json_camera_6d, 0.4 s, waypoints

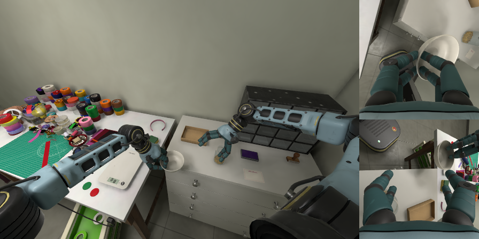R 141 134 614, -61 73 31, -79 -60 -14, 101, tips 19 -58 131, 19 59 131, -19 59 131, -19 -59 131. L -78 196 614, 40 65 65, 89 -45 -9, 0, tips 18 8 130, 19 -7 130, -19 -7 130, -19 8 131. Camera 643, 0 -78 -62
{"right": {"position": [0.141, 0.134, 0.614], "rotation": [-0.085, 0.323, -0.943, -0.786, -0.603, -0.136], "gripper": 0.101, "thumb": [0.019, -0.058, 0.131], "index": [0.019, 0.059, 0.131], "middle": [-0.019, 0.059, 0.131], "ring": [-0.019, -0.059, 0.131]}, "left": {"position": [-0.078, 0.196, 0.614], "rotation": [-0.232, -0.609, 0.758, 0.888, -0.451, -0.091], "gripper": 0.000, "thumb": [0.018, 0.008, 0.130], "index": [0.019, -0.007, 0.130], "middle": [-0.019, -0.007, 0.130], "ring": [-0.019, 0.008, 0.131]}}

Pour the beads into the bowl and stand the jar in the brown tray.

{"right": {"position": [0.198, 0.133, 0.624], "rotation": [-0.451, -0.118, -0.885, -0.435, -0.836, 0.333], "gripper": 0.101, "thumb": [0.019, -0.058, 0.132], "index": [0.019, 0.059, 0.131], "middle": [-0.019, 0.059, 0.131], "ring": [-0.019, -0.059, 0.131]}, "left": {"position": [-0.079, 0.195, 0.614], "rotation": [-0.232, -0.609, 0.758, 0.888, -0.452, -0.091], "gripper": 0.000, "thumb": [0.018, -0.011, 0.119], "index": [0.019, 0.021, 0.111], "middle": [-0.019, 0.021, 0.112], "ring": [-0.019, -0.021, 0.112]}}
